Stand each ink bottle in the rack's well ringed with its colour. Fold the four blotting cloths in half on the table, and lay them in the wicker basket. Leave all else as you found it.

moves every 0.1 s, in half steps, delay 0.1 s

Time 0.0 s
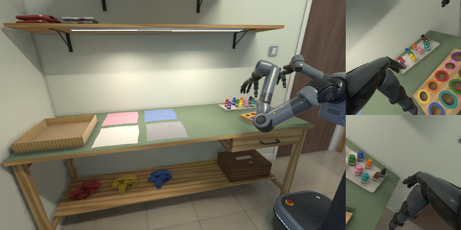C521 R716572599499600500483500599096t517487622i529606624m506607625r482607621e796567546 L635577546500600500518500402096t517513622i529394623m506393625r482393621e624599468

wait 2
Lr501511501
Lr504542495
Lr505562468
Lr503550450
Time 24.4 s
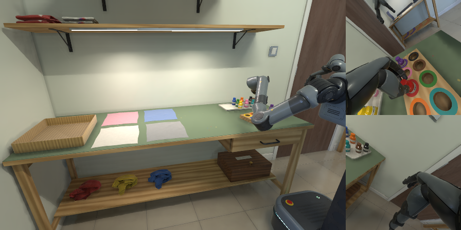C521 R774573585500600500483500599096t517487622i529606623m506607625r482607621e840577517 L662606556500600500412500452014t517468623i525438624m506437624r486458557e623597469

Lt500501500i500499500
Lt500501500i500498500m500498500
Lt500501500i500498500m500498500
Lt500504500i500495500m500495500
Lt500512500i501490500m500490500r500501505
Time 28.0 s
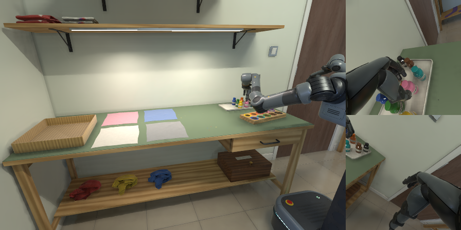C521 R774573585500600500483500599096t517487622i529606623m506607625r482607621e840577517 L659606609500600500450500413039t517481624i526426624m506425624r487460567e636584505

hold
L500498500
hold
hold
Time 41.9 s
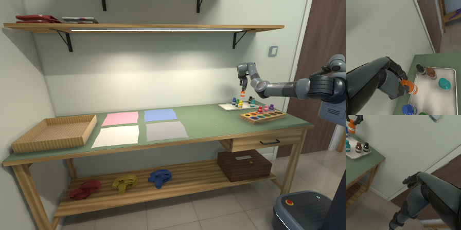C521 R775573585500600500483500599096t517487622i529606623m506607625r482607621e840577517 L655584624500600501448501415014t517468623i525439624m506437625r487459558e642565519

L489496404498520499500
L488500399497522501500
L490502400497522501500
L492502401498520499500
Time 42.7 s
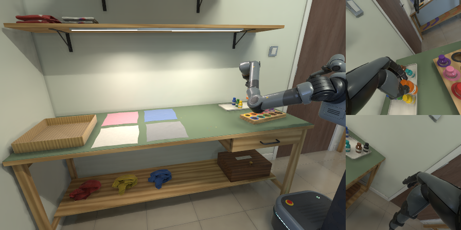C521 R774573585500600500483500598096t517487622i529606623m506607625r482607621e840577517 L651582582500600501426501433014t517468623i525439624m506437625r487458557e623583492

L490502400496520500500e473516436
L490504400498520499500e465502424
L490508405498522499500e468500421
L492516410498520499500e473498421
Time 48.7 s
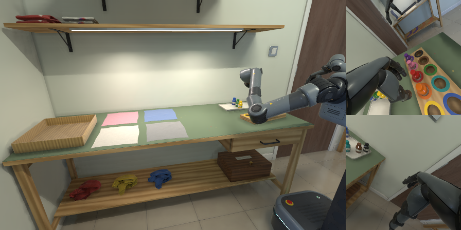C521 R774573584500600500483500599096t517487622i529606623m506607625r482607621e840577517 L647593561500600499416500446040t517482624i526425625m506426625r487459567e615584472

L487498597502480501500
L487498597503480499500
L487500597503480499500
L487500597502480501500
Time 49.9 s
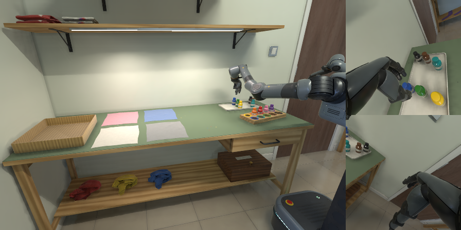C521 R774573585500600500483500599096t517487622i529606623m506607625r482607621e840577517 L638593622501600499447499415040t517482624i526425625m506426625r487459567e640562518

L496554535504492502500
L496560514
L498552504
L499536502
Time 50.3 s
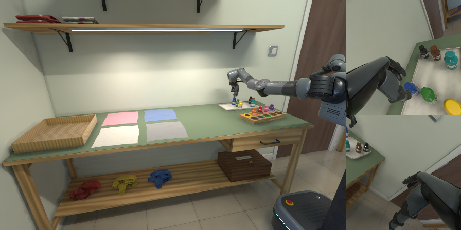C521 R774573585500600500483500599096t517487622i529606623m506607625r482607621e840577517 L637604626500600500450500413040t517482624i526425625m506426625r487459567e645562521

L500522500
hold
L500502500
L500500500
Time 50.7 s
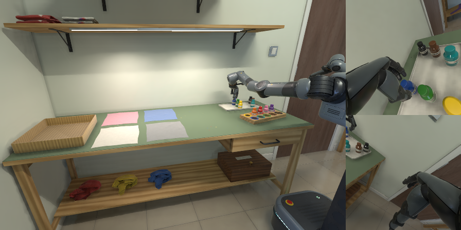C521 R774573585500600500483500599096t517487622i529606623m506607625r482607621e840577517 L637607626500600500450500413040t517482624i526425625m506426625r487459567e645563521

hold
Lt500496500i500502500m500503500
Lt500493500i500505500m500505500
Lm500505500
Lt500494500i500505500m500505500
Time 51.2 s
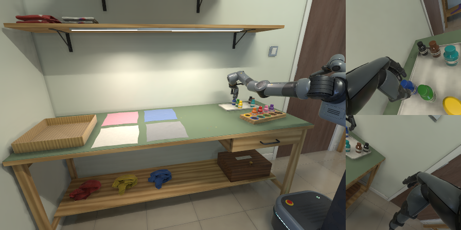C521 R774573585500600500483500599096t517487622i529606623m506607625r482607621e840577517 L637607626500600500450500413030t517476624i526429625m506430625r487459567e645563521

Lt500495500i500504500m500505500
Lt500495500i500504500m500505500
Lt500495500i500505500m500505500
Lt500494500i500505500m500505500
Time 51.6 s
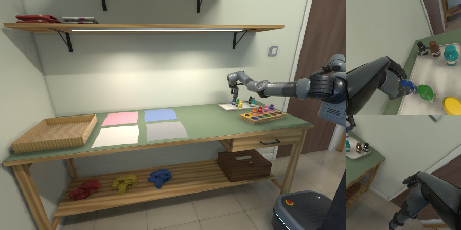C521 R774573585500600500483500599096t517487622i529606623m506607625r482607621e840577517 L637607626500600500450500413019t517470624i525434625m506436625r487459567e645563521

Lt500499499i500505500m500501499
Lt500500499i500505500m500500499
Lt501491497i500502499m500504498
Lt502483496i500504498m500507498r500500497
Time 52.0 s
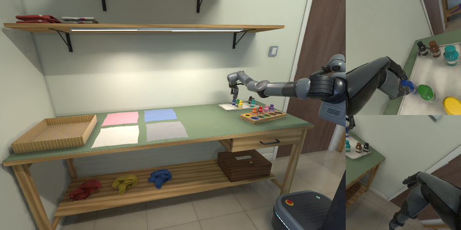C521 R774573585500600500483500599096t517487622i529606623m506607625r482607621e840577517 L637607626500600500450500413016t517470624i525438625m506437624r487459567e645563521

Lt502483496m500507498
Lt501485496i500506498m500508497r500500497
L500494500t501487496r500500497
L500488500r500500497
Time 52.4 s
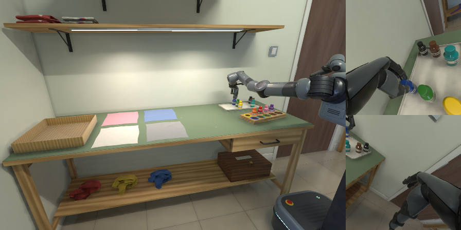C521 R774573585500600500483500599096t517487622i529606623m506607625r482607621e840577517 L637607626500600500450500413014t517468624i525437624m506437625r487459563e645563521

L500474500r500500497
L501460498
L501442498r500499497
L501432498t501485495i499507498m500510496
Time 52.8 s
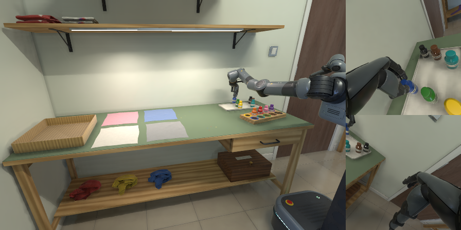C521 R774573585500600500483500599096t517487622i529606623m506607625r482607621e840577517 L637599626500600500450500413014t517468624i525437624m506437625r487459559e644561521

L499422491500502500500t501483495i499508498r500499498
L500418478500504500500t501481494i499509498m500511496r500499498
L501440451500510500500
L501472420500516500500i499508497r500499499
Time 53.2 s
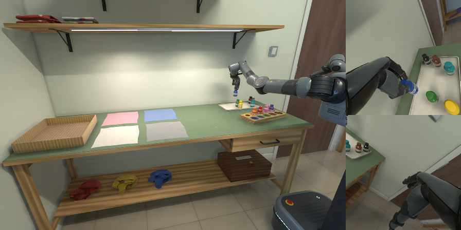C521 R775573585500600500483500599096t517487622i529606623m506607625r482607621e840577517 L638583619500600501446501416014t516467624i525438625m506437625r486458556e639559518

L500494402498518499500e427556430
L499500400498520499500
L503502401497520501500
L504502404498520499500
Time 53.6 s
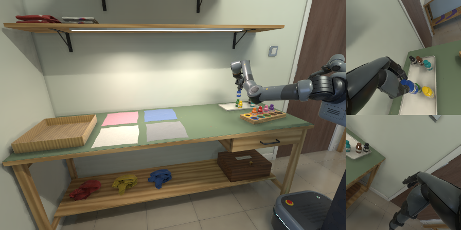C521 R774573585500600500483500598096t517487622i529606623m506607625r482607621e840576517 L638582598499600501435500424014t516467624i525438624m506437625r486457556e625570503

L502502403498520499500
L503502401496520498500
L503502401496520498500
L502502403498520499500
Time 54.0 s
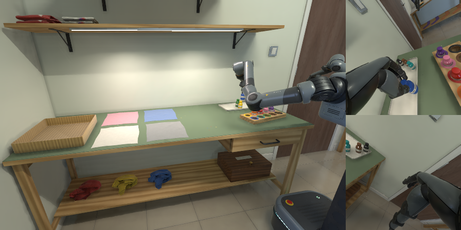C521 R774573585500600500483500598096t517487622i529606623m506607625r482607621e840577517 L639582580500600501426500433014t516467624i525438624m506437625r486457556e618577488

L502502403498520499500
L502502403498520499500
L502502403496520498500
L502502403496520498500t503482494m500512495
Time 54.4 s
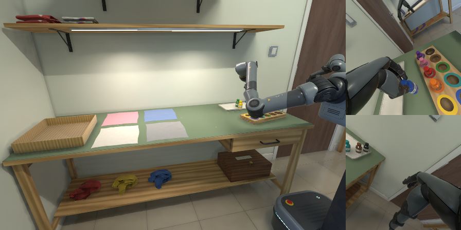C521 R774573585500600500483500599096t517487622i529606623m506607625r482607621e840577517 L640582559500600501417500444014t516467624i525438624m506437625r486457556e614581473

L504502404498520499500e482496421
L504502404497520501500e482492419
L504506404497520501500e490494420
L503514410496518498500e496496418
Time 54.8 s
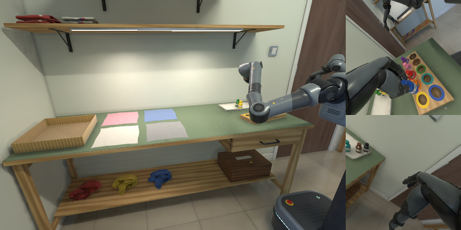C521 R774573584500600500483500598096t517487622i529606623m506607625r482607621e840577517 L641583539499600501410499457014t517468624i525438624m506437625r486457556e611581456

L501536437496512498500e505508432
L500556465499508497500e513522453
L499556487e514524471
L501546498
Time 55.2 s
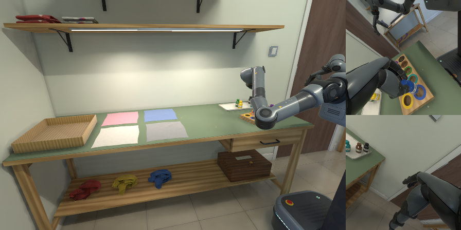C521 R774573585500600500483500599096t517487622i529606623m506607625r482607621e840577517 L641592529500600501407500462013t517468624i525438624m506437625r486457556e613584445

L502532501
L500520500
L500510500
Lt501482494
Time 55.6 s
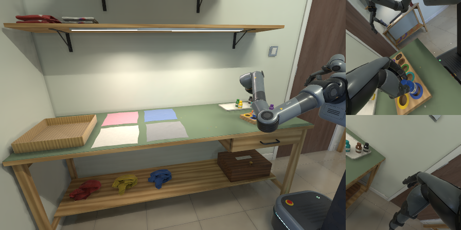C521 R774573585500600500483500599096t517487622i529606623m506607625r482607621e840577517 L641598529500600500407500462013t517468624i525438624m506437625r486457556e614586443

hold
hold
L500500500
L498504499
L498506499
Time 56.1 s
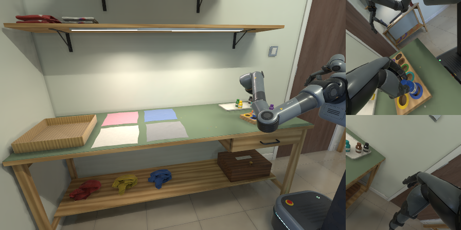C521 R774573585500600500483500599096t517487622i529606623m506607625r482607621e840577517 L641598529500600500407500462013t517468624i525438624m506437625r486457556e614586443

L497508501
L499508502
L500510500
L500510500
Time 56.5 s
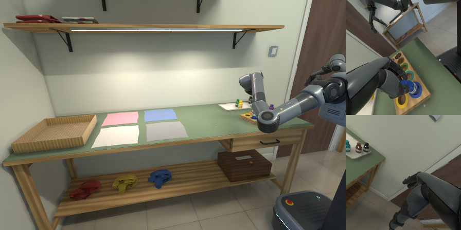C521 R774573585500600500483500599096t517487622i529606623m506607625r482607621e840577517 L641600529500600500407500462013t517468624i525438624m506437625r486457556e615586442

L500510500
L500510500
L500510500
L500510500
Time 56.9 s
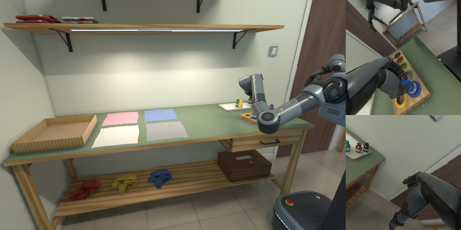C521 R774573585500600500483500599096t517487622i529606623m506607625r482607621e840577517 L641602529500600500407500462013t517468624i525438624m506437625r486457556e615587442

L500512500t500482494m500512494
L500512500
L501510498
L501510498
